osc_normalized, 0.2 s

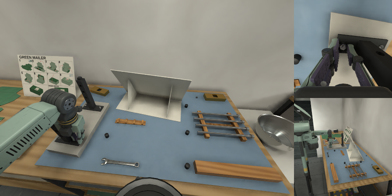R 504 339 70, 2 18 -98, -3 98 18, 17. Base. Camera 240 3 557, 75 3 -66, 3 -100 0

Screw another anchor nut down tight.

[0.000, 0.000, 0.000, 0.000, 0.000, 0.000, 0.71, 0.000, 0.000, 0.000]
